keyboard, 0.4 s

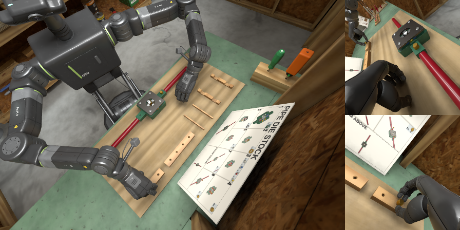R -164 690 11, 6 100 -5, 76 -8 -65, 16, tips 15 32 123, 24 64 125, 7 62 125, -10 40 66, -21 39 59. L -17 715 435, 0 100 0, 64 0 77, 36, tips 15 -21 124, 21 -72 125, 4 -72 125, -13 -73 122, -28 -75 109. Base. Camera 742, -9 91 40, 99 10 0

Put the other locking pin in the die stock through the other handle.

R> x13 thumb 0 6 0 index 0 -4 -1 middle 0 -4 0 ring 0 0 -1
